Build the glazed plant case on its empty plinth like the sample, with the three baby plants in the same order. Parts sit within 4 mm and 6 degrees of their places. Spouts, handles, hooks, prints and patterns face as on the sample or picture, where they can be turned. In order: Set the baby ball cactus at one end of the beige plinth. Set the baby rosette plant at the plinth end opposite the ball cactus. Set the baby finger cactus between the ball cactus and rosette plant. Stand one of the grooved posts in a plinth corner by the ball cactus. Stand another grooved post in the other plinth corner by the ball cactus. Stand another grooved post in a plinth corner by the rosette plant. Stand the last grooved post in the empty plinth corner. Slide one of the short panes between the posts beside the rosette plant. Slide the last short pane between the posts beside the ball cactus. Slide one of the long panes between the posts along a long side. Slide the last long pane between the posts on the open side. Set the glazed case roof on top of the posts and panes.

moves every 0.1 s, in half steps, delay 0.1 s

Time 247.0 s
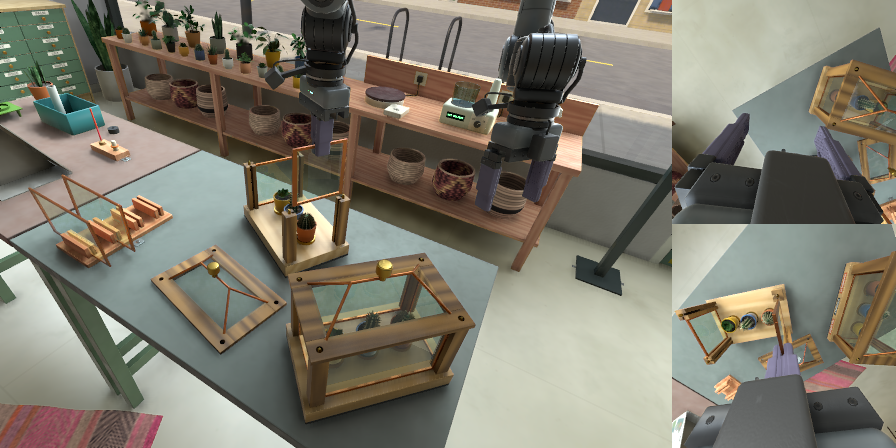C538 R500581403500600500552500414003e432485401 L581582371506599485407500464094e611544462

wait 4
R500506500500498500500
R498510501
R500512503500498500500
R501512502
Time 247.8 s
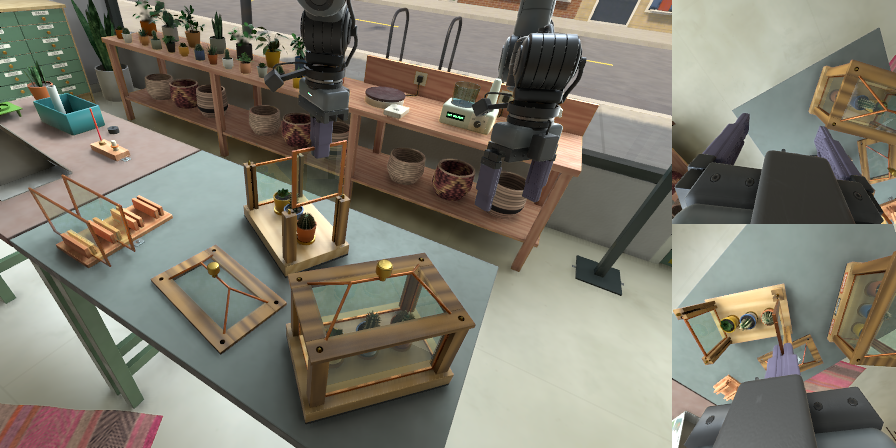C538 R500582403500600500553500415003e432485401 L581582372506599485407500464094e611544463

R500512500
R500510500
R500510500
R500508500
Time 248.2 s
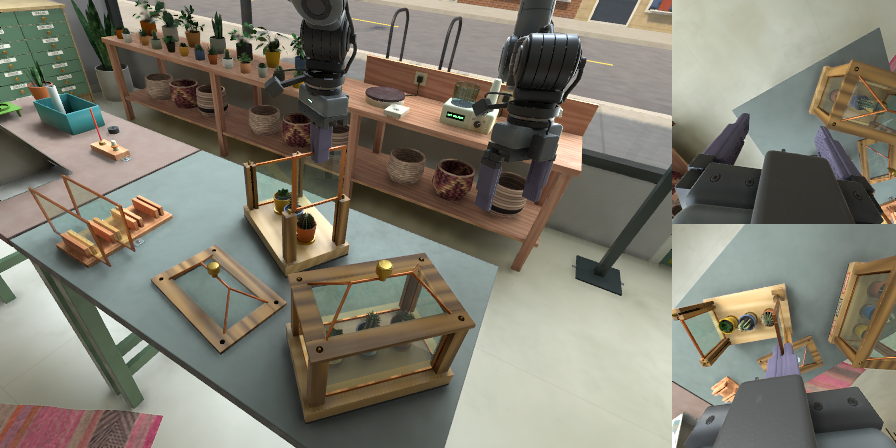C538 R500585403500600500553500415003e432487401 L581582372506599485407500464094e611544463

R500510500
R500512500
R500508500
hold
